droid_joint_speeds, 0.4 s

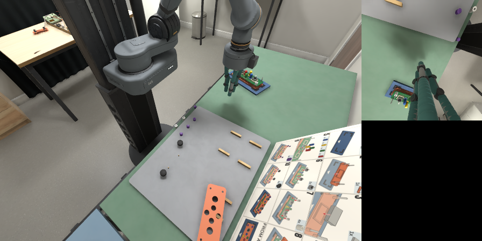R joints -73 66 24 121 -9 40 28, 419 195 79, 1 2 -100, -53 -85 -2, 20. Torso joints 720. Base. Camera 605 -362 572, -41 47 -78, 79 61 -5

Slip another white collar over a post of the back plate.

[0.25, 0.50, -0.24, 0.59, 0.10, -0.40, -0.70, 0.84, 0.000, 0.000, 0.000, 0.000]
